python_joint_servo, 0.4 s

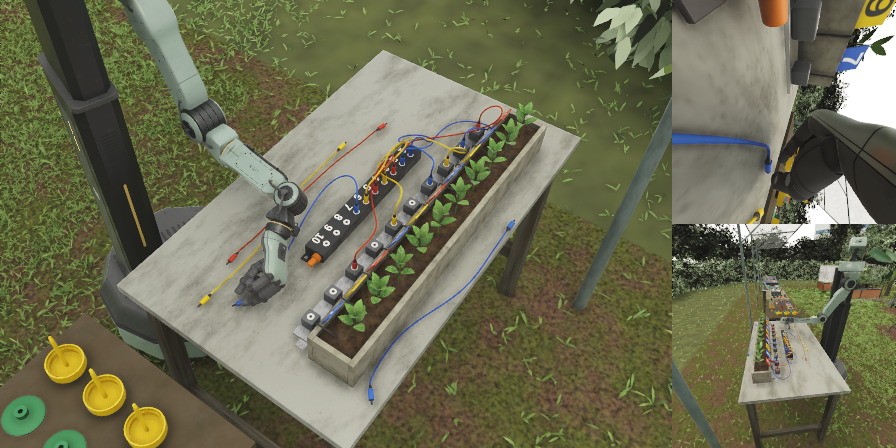R joints 79 24 67 -65 -68 11, -25 -630 833, -86 10 -50, -13 -99 3, 7, tips 19 38 148, 21 74 150, 8 53 90, -13 48 80. Torso joints 642. Base. Camera -380 -1541 2270, 36 52 -77, 83 -56 0
arm.servo_j([1.387, 0.410, 1.164, -1.140, -1.194, 0.188])
arm.gripper.move(0.007)
arm.move_thumb(0.019, 0.038, 0.148)
arm.move_index(0.021, 0.074, 0.150)
arm.move_middle(0.008, 0.053, 0.090)
arm.move_ring(-0.013, 0.048, 0.080)
torso.move(0.642)
base.move(0.000, 0.000, 0.000)

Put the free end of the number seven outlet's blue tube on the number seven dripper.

arm.servo_j([1.388, 0.430, 1.070, -1.166, -1.176, 0.275])
arm.gripper.move(0.006)
arm.move_thumb(0.019, 0.040, 0.148)
arm.move_index(0.021, 0.073, 0.150)
arm.move_middle(0.008, 0.053, 0.089)
